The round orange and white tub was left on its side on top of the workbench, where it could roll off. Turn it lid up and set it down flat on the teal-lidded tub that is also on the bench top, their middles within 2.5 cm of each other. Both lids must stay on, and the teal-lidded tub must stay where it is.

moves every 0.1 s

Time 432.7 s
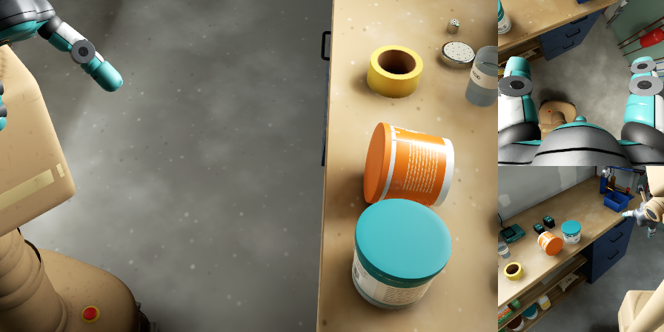C550 R444600350533575442411503454133t500420620i570540620m430540620e337515419

hold
R503500501500498500500
R507501502499495501500
R516502505498488502500
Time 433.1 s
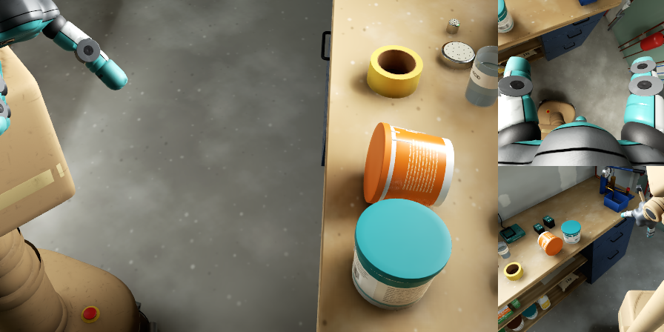C550 R446601351535574443414502449133t500420620i570540620m430540620e338515418

R525503508496481503500
R535505511494476504500
R544506514493473504500
R550507517492471504500
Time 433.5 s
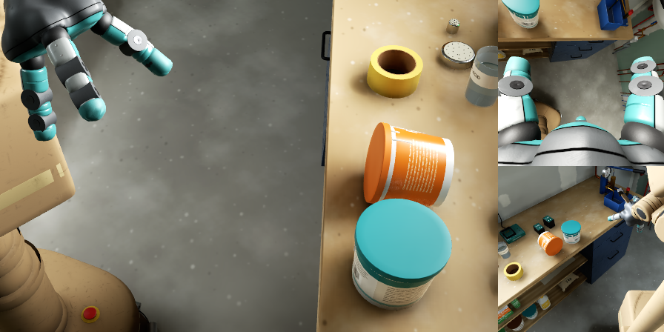C550 R462603356549572451437491423133t500420620i570540620m430540620e348512413

R552508518491471503500
R551509520490471503500
R551509520489472502500
R551509521488472502500
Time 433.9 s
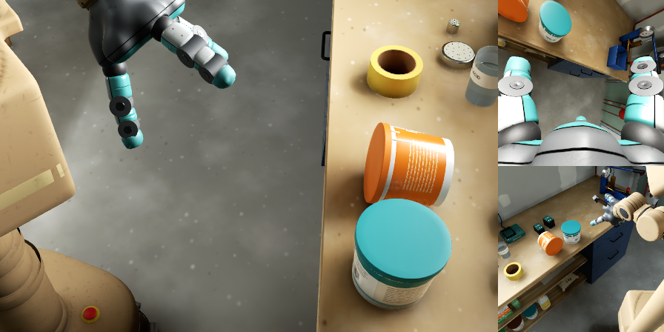C550 R484607364564568463473475407133t500420620i570540620m430540620e366510407

R551510522488472503500
R550512522487473504500
R549513523487473505500
R548514524487474508500
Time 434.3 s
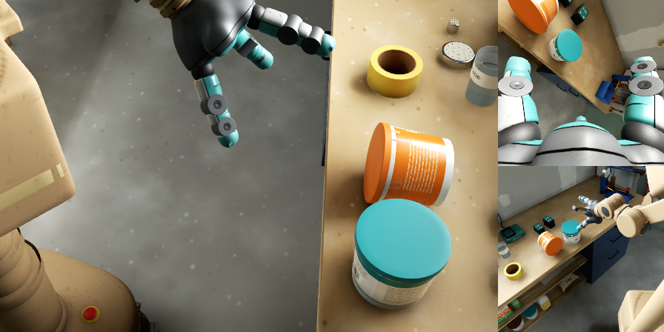C550 R505612373571567477512457411133t500420620i570540620m430540620e385512403

R548515524487475512500
R547518524488477515500
R546520525490478517500
R545522525491479519500
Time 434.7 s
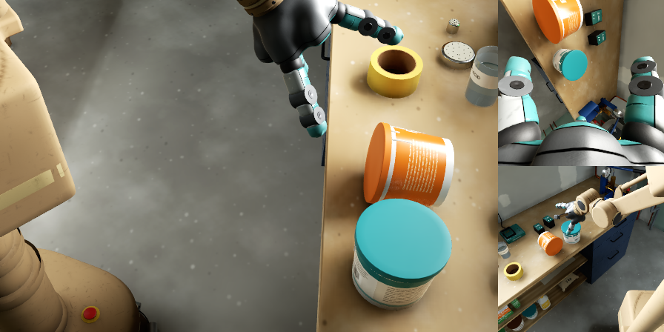C550 R524620384560579486550450429133t500420620i570540620m430540620e403519402

R543525524492479521500
R541529524493479521500
R538533522495480521500
R533536520496480522500
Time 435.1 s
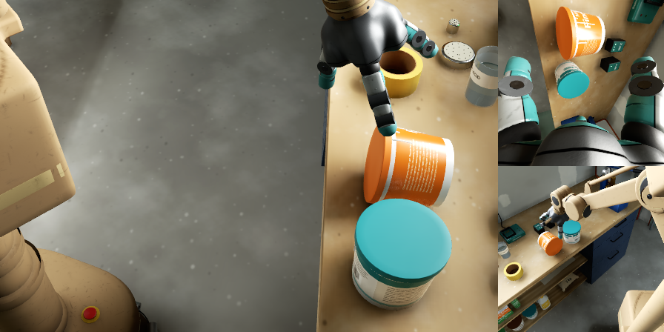C550 R541633393536593493581465453133t500420620i570540620m430540620e425533403

R528539517498480522500
R523538514499481520500
R517535510501483518500
R511529507501486515500
